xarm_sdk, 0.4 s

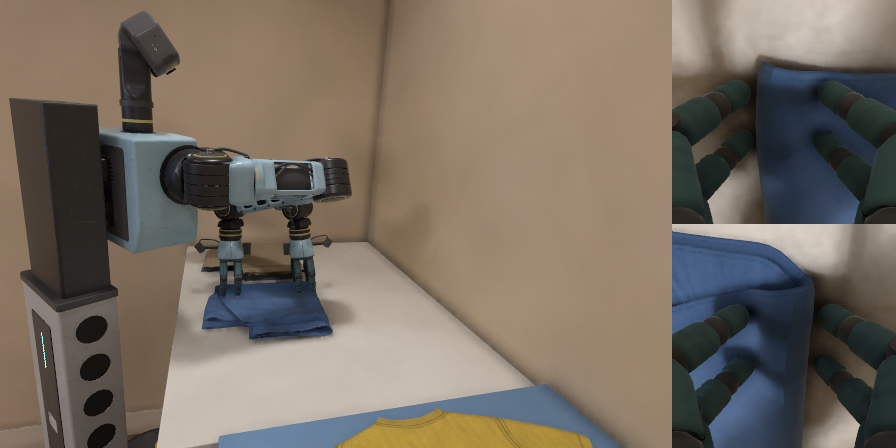R 253 -60 23, -7 -10 -99, 58 81 -12, 41, tips 19 -29 131, 19 28 131, -19 28 131, -19 -28 131. L 416 -180 24, 1 -17 -99, -61 -78 13, 40, tips 19 28 131, 19 -28 131, -19 -29 131, -19 28 131. Base. Camera -380 -898 492, 76 59 -26, 63 -78 7
right.set_servo_cartesian([253.4, -60.1, 22.6, -173.1, 0.0, 144.5])
right.set_gripper_position(310)
right.move_thumb(18.7, -28.6, 131.3)
right.move_index(18.6, 28.4, 130.9)
right.move_middle(-18.6, 28.4, 131.2)
right.move_ring(-18.6, -28.4, 130.9)
left.set_servo_cartesian([416.1, -180.2, 24.0, 172.8, -6.3, -37.3])
left.set_gripper_position(304)
left.move_thumb(18.6, 28.0, 131.4)
left.move_index(18.6, -28.1, 131.0)
left.move_middle(-18.6, -28.8, 131.1)
left.move_ring(-18.6, 28.3, 130.8)
base.move(0.0, 0.0, 0.0)

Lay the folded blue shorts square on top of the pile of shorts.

right.set_servo_cartesian([253.0, -60.8, 20.2, -173.2, 0.0, 144.5])
right.set_gripper_position(312)
right.move_thumb(18.8, -27.9, 131.3)
right.move_index(18.6, 28.1, 131.0)
right.move_middle(-18.6, 28.1, 130.9)
right.move_ring(-18.6, -27.9, 131.2)
left.set_servo_cartesian([415.8, -181.0, 20.4, 172.8, -6.3, -37.3])
left.set_gripper_position(307)
left.move_thumb(18.6, 28.2, 131.5)
left.move_index(18.6, -28.5, 131.0)
left.move_middle(-18.6, -28.4, 131.6)
left.move_ring(-18.6, 29.3, 131.8)
